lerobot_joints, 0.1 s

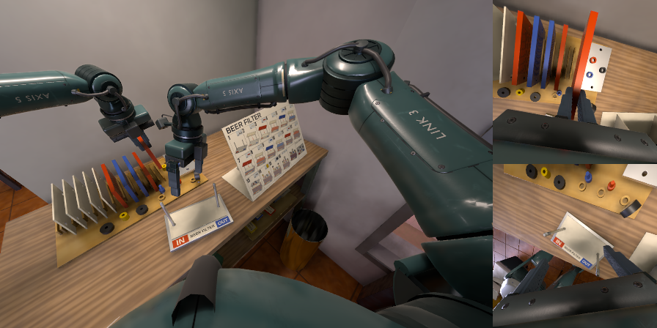R joints 107 5 -109 77 -55 71 1, 445 72 171, -16 21 -96, 87 -43 -24, 104. L joints 110 34 -113 78 -82 70 71, 604 210 195, 28 0 -96, 47 -88 13, 11. Torso joints 418. Base. Camera 111 -18 503, 73 -16 -67, -21 -98 0
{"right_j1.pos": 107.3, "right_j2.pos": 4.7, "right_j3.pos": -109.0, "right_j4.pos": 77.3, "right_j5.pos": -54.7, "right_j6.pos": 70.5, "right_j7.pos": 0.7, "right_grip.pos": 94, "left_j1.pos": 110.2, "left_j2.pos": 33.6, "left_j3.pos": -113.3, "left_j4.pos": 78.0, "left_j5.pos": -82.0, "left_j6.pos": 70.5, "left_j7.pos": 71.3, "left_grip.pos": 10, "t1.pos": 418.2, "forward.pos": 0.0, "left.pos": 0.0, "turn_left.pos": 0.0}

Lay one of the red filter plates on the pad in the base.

{"right_j1.pos": 108.2, "right_j2.pos": 6.4, "right_j3.pos": -108.3, "right_j4.pos": 77.2, "right_j5.pos": -52.0, "right_j6.pos": 69.8, "right_j7.pos": 7.8, "right_grip.pos": 94, "left_j1.pos": 110.8, "left_j2.pos": 42.1, "left_j3.pos": -110.6, "left_j4.pos": 89.3, "left_j5.pos": -82.0, "left_j6.pos": 63.7, "left_j7.pos": 73.4, "left_grip.pos": 6, "t1.pos": 418.3, "forward.pos": 0.0, "left.pos": 0.0, "turn_left.pos": 0.0}
